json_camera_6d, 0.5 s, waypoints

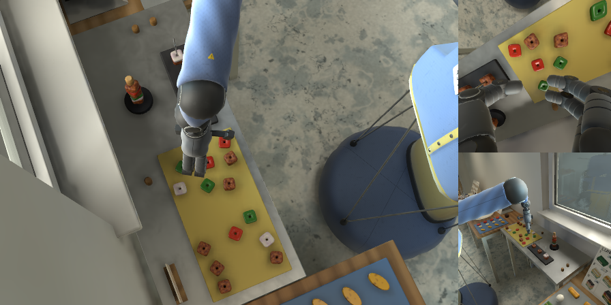R -75 -8 1292, 0 28 96, -15 95 -27, 40, tips 0 -32 159, 15 30 160, -15 30 160. Base. Camera 1342, 0 -28 -96
{"arm": {"position": [-0.075, -0.008, 1.292], "rotation": [0.988, 0.149, -0.039, -0.154, 0.949, -0.275], "gripper": 0.040, "thumb": [0.000, -0.032, 0.159], "index": [0.015, 0.030, 0.160], "middle": [-0.015, 0.030, 0.160]}, "base": [0.000, 0.000, 0.000]}

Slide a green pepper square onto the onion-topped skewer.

{"arm": {"position": [-0.057, 0.080, 1.322], "rotation": [0.845, 0.515, -0.143, -0.534, 0.811, -0.238], "gripper": 0.040, "thumb": [0.000, -0.032, 0.159], "index": [0.015, 0.031, 0.160], "middle": [-0.015, 0.030, 0.160]}, "base": [0.000, 0.000, 0.000]}
